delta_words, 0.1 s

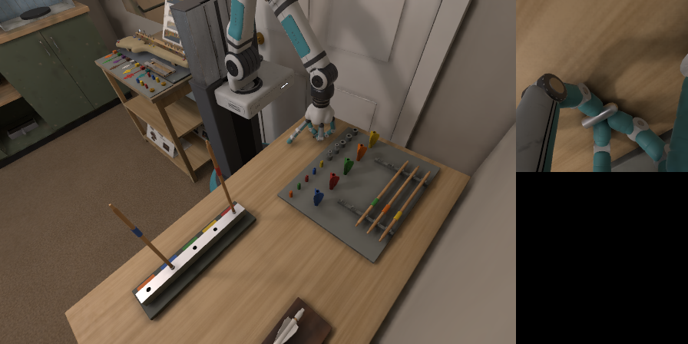R 153 718 769, -2 100 -2, 59 0 -81, 11, tips 0 -13 133, 113 -36 129, 8 11 133, -8 11 133, -113 -37 129. Base. Camera 718, -9 76 64, 99 11 0

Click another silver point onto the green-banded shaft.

R left 1 down 1 tipaway 0 close 3t500502498i499500501m499499498r501499498l502501502 B500500500
